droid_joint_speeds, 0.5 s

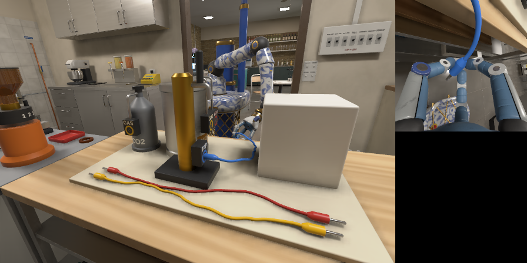R joints -67 65 -9 104 -69 51 -125, 438 241 743, 67 -49 -56, -41 -87 27, 16, tips 0 -19 146, 12 8 144, -11 8 144. Torso joints 520. Base. Camera 1319 429 1114, -85 -40 -34, -41 91 -4

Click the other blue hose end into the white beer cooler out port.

[0.64, -0.51, 0.37, -0.11, 0.69, -0.17, -0.46, 1.00, 0.000, 0.006, -0.003, -0.007, -0.004, -0.006, 0.007, -0.004, -0.006, 0.000, 0.000, 0.000, 0.000]
